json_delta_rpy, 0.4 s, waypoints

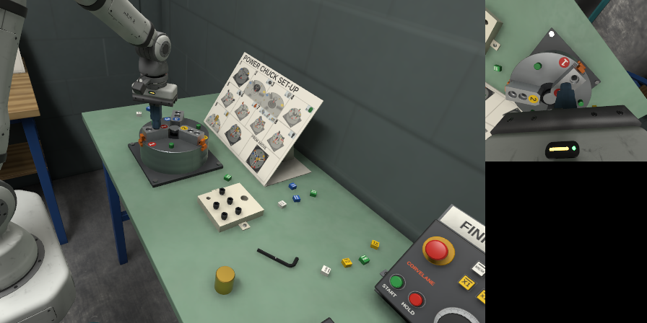R 496 213 997, 1 0 -100, -71 71 0, 0. Base. Camera 146 -556 1474, 55 60 -58, 79 -61 12

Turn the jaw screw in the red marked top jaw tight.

{"arm": {"position": {"x": -0.4, "y": 0.1, "z": -5.7}, "rotation": {"roll": -0.1, "pitch": 0.5, "yaw": -6.4}}, "base": {"forward": -0.1, "left": 0.0, "turn_left": 0.0}}
